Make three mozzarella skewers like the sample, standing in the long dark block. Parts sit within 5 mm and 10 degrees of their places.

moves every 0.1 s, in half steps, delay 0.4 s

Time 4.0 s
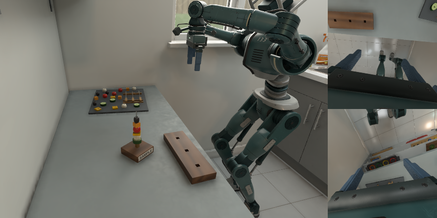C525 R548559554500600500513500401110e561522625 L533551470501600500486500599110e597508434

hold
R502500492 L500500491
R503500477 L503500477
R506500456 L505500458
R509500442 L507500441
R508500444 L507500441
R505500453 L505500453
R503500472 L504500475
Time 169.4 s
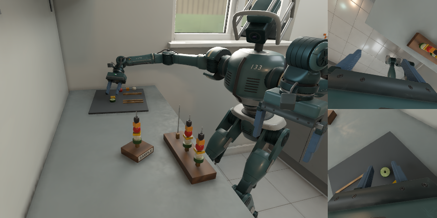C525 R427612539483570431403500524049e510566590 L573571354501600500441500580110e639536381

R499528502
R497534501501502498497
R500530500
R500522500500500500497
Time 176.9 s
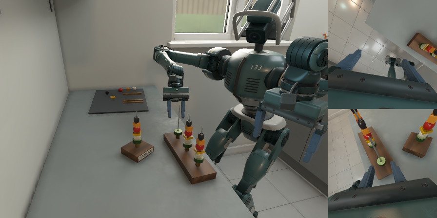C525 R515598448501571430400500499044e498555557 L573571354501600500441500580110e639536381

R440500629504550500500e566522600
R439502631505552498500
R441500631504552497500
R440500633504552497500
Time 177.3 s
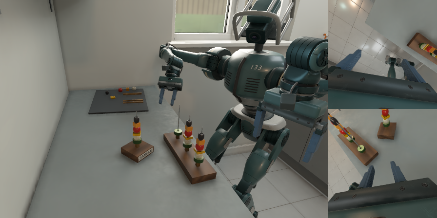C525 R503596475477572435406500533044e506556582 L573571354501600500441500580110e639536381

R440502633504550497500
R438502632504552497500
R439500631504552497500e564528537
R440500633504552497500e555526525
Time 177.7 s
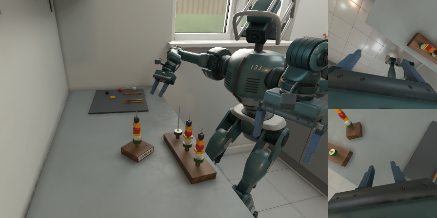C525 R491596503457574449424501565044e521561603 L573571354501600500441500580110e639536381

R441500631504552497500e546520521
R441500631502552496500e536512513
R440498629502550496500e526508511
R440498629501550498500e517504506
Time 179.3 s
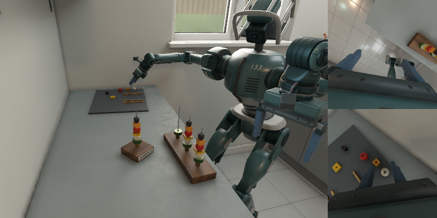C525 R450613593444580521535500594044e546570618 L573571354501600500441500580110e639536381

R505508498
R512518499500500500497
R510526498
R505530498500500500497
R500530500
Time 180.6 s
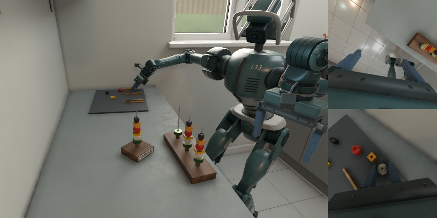C525 R452622593444580521535500594029e547569618 L573571354501600500441500580110e639536381

R500470500
R503442495500498500500e503510499
R507414481500496500500
R520404461500492500500
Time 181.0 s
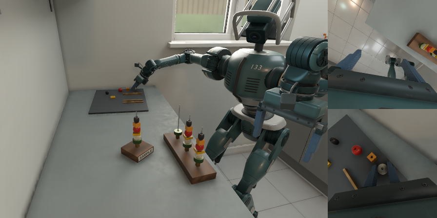C525 R452622593444580521535500594026e547569618 L573571354501600500441500580110e639536381

R536416428500488500500
R547438401500484500500
R553462386500480500500e475498492
R556478378498478499500e463496484
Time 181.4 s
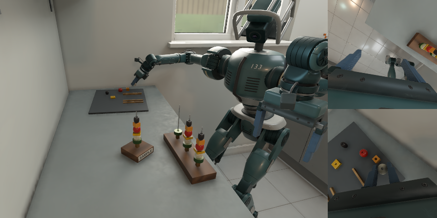C525 R453610591443580520533500594026e548570618 L572570354501600500441500580110e639536381

R557482377498478499500e456490480
R557482377500478500500e445480475
R557484377500478500500
R558484375499478497500
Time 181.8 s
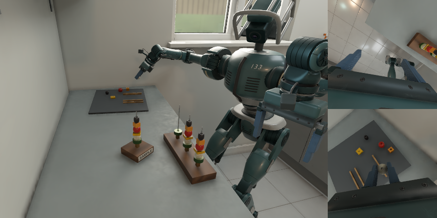C525 R462596572441580513522500598026e544569617 L573571354501600500441500580110e639536381

R558482375499478497500
R558482375498478499500
R557484377500478500500e418452414
R557482377500476500500
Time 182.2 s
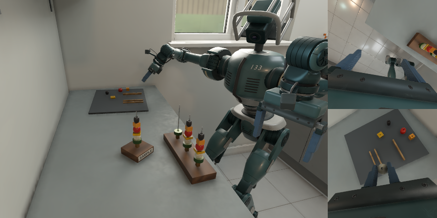C525 R476591542439580502504500600026e529564609 L573571354501600500441500580110e639536381

R556480378498476499500
R558482379498478499500
R559482377498478499500e454454372
R558482375500478500500e467454369
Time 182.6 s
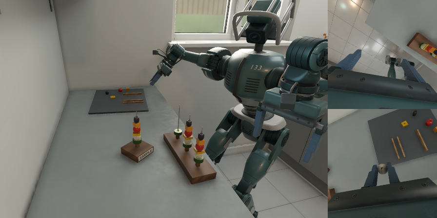C525 R489587515440580493487500599026e511554590 L572570354501600500441500580110e639536381

R557482377500478500500e480462369
R560482376498476499500e494468374
R559482377498476499500e504472379
R557480381500478500500e513476386
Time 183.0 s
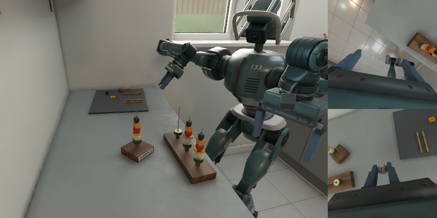C525 R500584492442580484473500596026e502547570 L573571354501600500441500580110e639536381

R553482386500478500500e521480394
R546484400498480499500
R536488424498486499500
R522492451498490499500
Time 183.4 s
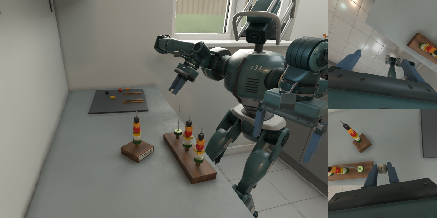C525 R513580466445580474458500591026e501539542 L573571354501600500441500580110e639536381

R509496478
hold
R500500500
hold
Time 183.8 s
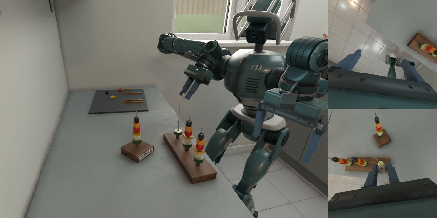C525 R523576445450580468446500584026e506536522 L573571354501600500441500580110e639536381

R495502497
R483506489
R470508480
R463506475
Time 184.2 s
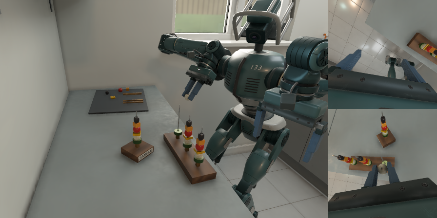C525 R524576442451580466444501583026e507536520 L573571354501600500441500580110e639536381

R467504477
R479506485
R490510493
R496516498
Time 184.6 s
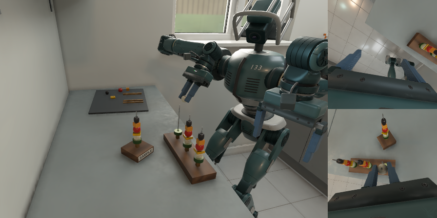C525 R520577439451580466444501583026e506537520 L573571354501600500441500580110e639536381

R500530500
R500550500
R500570500
R500590500
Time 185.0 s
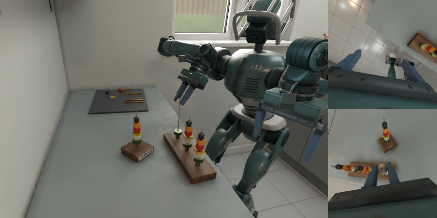C525 R515579436451580466444501583026e506539519 L573571354501600500441500580110e639536381

R500592500
R500578500e497532492
R502556501
R502536501
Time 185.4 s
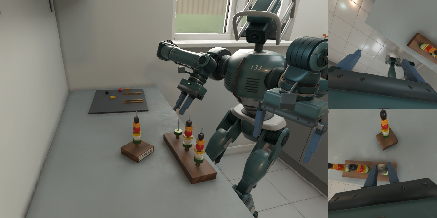C525 R515591436450580466444501583026e504544519 L573571354501600500441500580110e639536381

R500520500500500500516
R500510500
hold
hold
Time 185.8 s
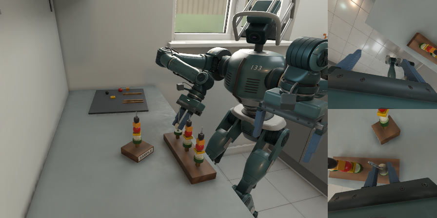C525 R516606436450580466444501583026e503551517 L573571354501600500441500580110e639537381

hold
hold
hold
hold
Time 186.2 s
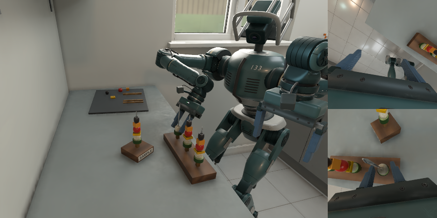C525 R516608436450580466444501583042e503553517 L573571354501600500441500580110e639537381

R513486509
R524472523500500500503
R514462552
R488462577500502500500
R450474591
R420488594500502500500e479496632
R406494594
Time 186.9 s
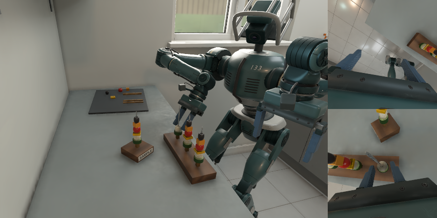C525 R519604440451580466444501583045e502550520 L573571354501600500441500580110e639537381

R405494596502502501500
R407494597502502501500
R408494595
R405494596500504500500e535516618
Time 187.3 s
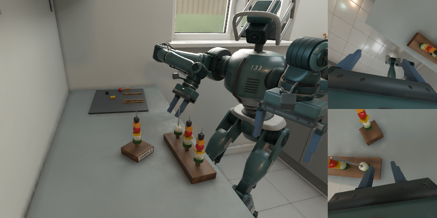C525 R509600456450580466445501584045e499549539 L573571354501600500441500580110e639536381

R405494596e541516606
R409496597500504500500e545516589
R411500598502506501500
R412502599501508503500
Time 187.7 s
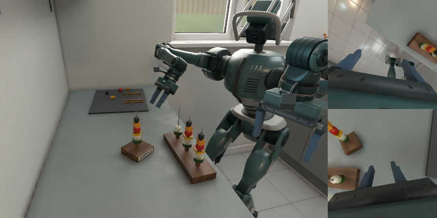C525 R489598477450580467446501584045e501553568 L573571354501600500441500580110e639536381

R413506602501508503500
R414508605500510500500
R414512605500512500500
R417514604500512500500
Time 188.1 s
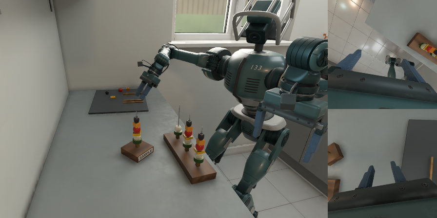C525 R469598498449580469449501586045e510557589 L573571354501600500441500580110e639536381

R419514605502512501500
R418514606502512501500
R421516604500512500500
R429530592500512500500
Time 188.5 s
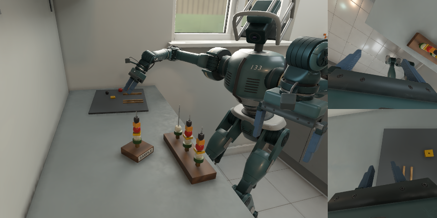C525 R450600520447580472455501589045e518561599 L573571354501600500441500580110e639536381

R442544576502510501500
R464552545502506501500
R485550517
R496530503499502502500
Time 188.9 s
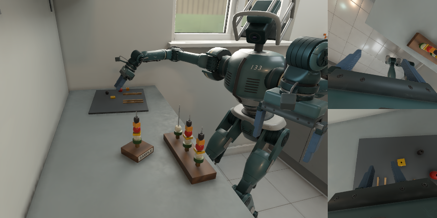C525 R433603543445580477463501593045e521562602 L573571354501600500441500580110e639536381

R500510500
hold
hold
R498512499501500498497
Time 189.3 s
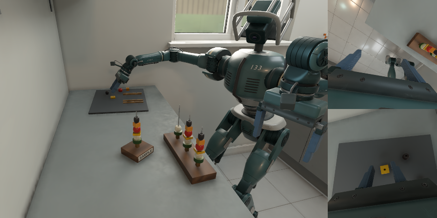C525 R424613554444580480467500594045e520563601 L573571354501600500441500580110e639536381

R496524500
R497530501500500500497
R500530500
R500524500500500500497e495496497
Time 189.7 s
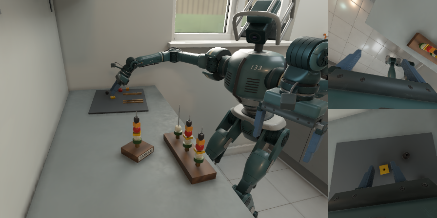C525 R424614554443580480468500595045e520564601 L573571354501600500441500580110e639536381

R500514500
R500506500500500500497
hold
R501500498500500500497
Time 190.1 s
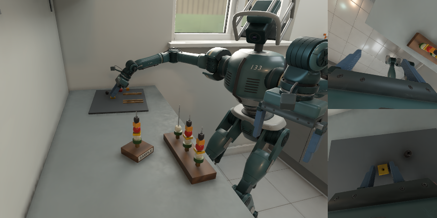C525 R423620554443580481468500595039e519564600 L573571354501600500441500580110e639536381

hold
R500498500500500500497
hold
R500500500500500500497
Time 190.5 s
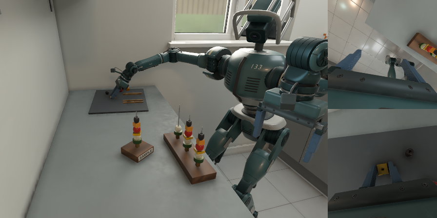C525 R423622554443580481468500595033e519564600 L573571354501600500441500580110e639536381

R500490500
R500470500
R504442496
R512414486
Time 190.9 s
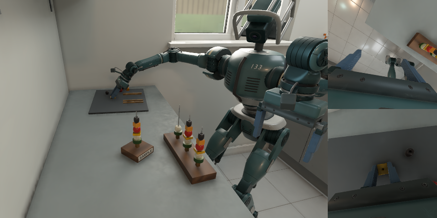C525 R423622554443580481468500595027e519564600 L573571354501600500441500580110e639536381

R527404469
R550414445
R567434424
R575456412
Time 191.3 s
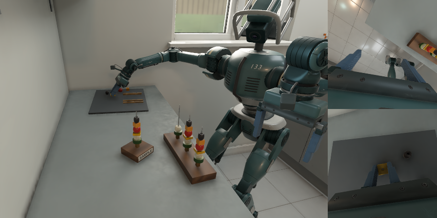C525 R424616554443580481468500595027e519563601 L573571354501600500441500580110e639536381

R581472404
R584478403
R584478403e474482471 Le499500502
R584478403e468474462
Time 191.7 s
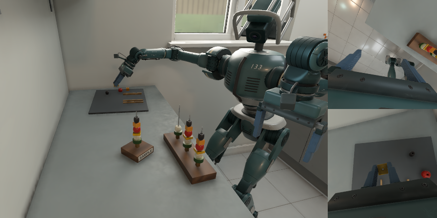C525 R434598543443580481468500595027e521561602 L573571354501600500441500580110e639536381

R583476405
R585480406
R584480403
R584480403e457460416
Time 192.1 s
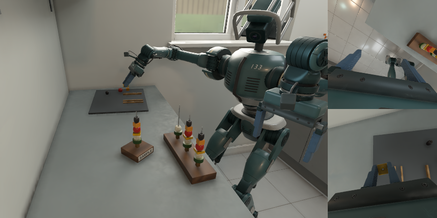C525 R452592522443580481468500595027e517559598 L573571354501600500441500580110e639536381

R584478403
R583476405
R584478403
R584478403e483456382
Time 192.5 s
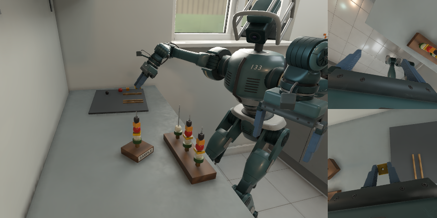C525 R470587502443580481468500595027e508554586 L573570354501600500441500580110e639536381

R583478405e496454379
R583478405e508456377
R583478405
R586478404
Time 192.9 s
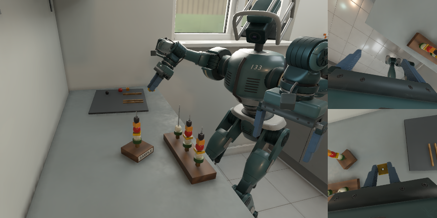C525 R488582481443580481468500595027e501545563 L573571354501600500441500580110e639536381

R582480407
R577482413e548466399
R562494430e548464426
R537516458e529484456
